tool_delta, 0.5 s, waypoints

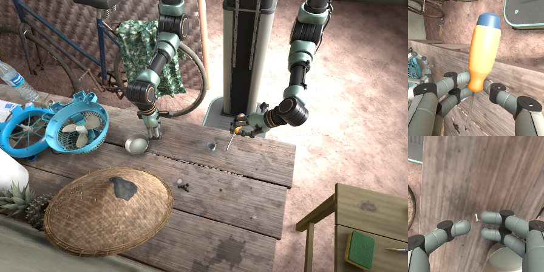R -239 784 517, 0 100 1, 1 1 -100, 12, tips 0 -15 130, 12 14 131, -12 14 131. L 71 748 486, -68 71 20, 68 71 -20, 11, tips 0 16 144, 12 -14 146, -12 -10 146. Camera 1497, -6 85 53, 100 7 0

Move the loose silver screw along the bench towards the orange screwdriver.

R494499503500500555501t500500500i500500500m500501500 L500500500500500500489t500476488i500522489m500510496
